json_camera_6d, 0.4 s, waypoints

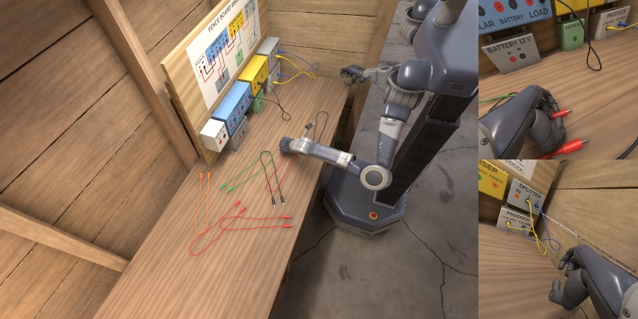R 589 -451 1397, -29 27 92, -44 -89 12, 11, tips 17 29 106, 18 65 108, 6 43 74, -10 40 66, -21 39 60. L 274 -72 1299, 38 19 90, 83 37 -43, 1, tips 18 -35 105, 19 -58 107, 7 -43 68, -9 -40 60, -21 -40 54. Base. Camera 1047, -16 -57 -81
{"right": {"position": [0.589, -0.451, 1.397], "rotation": [-0.850, 0.368, -0.376, -0.439, -0.891, 0.120], "gripper": 0.011, "thumb": [0.017, 0.029, 0.106], "index": [0.018, 0.065, 0.108], "middle": [0.006, 0.043, 0.074], "ring": [-0.010, 0.040, 0.066], "little": [-0.021, 0.039, 0.060]}, "left": {"position": [0.274, -0.072, 1.299], "rotation": [0.411, -0.911, 0.017, 0.828, 0.365, -0.425], "gripper": 0.001, "thumb": [0.018, -0.035, 0.105], "index": [0.019, -0.058, 0.107], "middle": [0.007, -0.043, 0.068], "ring": [-0.009, -0.040, 0.060], "little": [-0.021, -0.040, 0.054]}, "base": [0.000, 0.000, 0.000]}

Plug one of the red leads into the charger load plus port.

{"right": {"position": [0.589, -0.451, 1.397], "rotation": [-0.850, 0.367, -0.377, -0.438, -0.891, 0.121], "gripper": 0.011, "thumb": [0.017, 0.029, 0.106], "index": [0.018, 0.065, 0.108], "middle": [0.006, 0.043, 0.074], "ring": [-0.010, 0.040, 0.066], "little": [-0.021, 0.039, 0.060]}, "left": {"position": [0.272, -0.080, 1.287], "rotation": [0.339, -0.940, 0.047, 0.865, 0.291, -0.409], "gripper": 0.000, "thumb": [0.018, -0.038, 0.103], "index": [0.020, -0.053, 0.105], "middle": [0.007, -0.043, 0.064], "ring": [-0.010, -0.041, 0.057], "little": [-0.021, -0.041, 0.051]}, "base": [0.000, 0.000, 0.000]}
